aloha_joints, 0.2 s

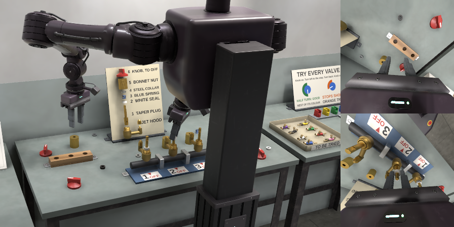R joints 81 12 -114 124 -67 -32 153, 264 6 132, 15 13 -98, -70 72 -1, 18. L joints 99 61 -122 103 -65 -1 -16, 442 327 154, 0 0 -100, -55 83 0, 37. Torso joints 847. Base. Camera -1121 741 896, 82 -42 -40, -43 -90 6
[1.724, 1.070, -2.136, 1.794, -1.130, -0.023, -0.285, 0.33, 1.419, 0.218, -1.998, 2.164, -1.172, -0.564, 2.679, 0.16, 0.847, 0.000, 0.000, 0.000]

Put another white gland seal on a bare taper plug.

[1.724, 1.070, -2.136, 1.794, -1.130, -0.023, -0.285, 0.33, 1.384, 0.222, -2.028, 2.127, -1.128, -0.598, 2.626, 0.13, 0.847, 0.000, 0.000, 0.000]
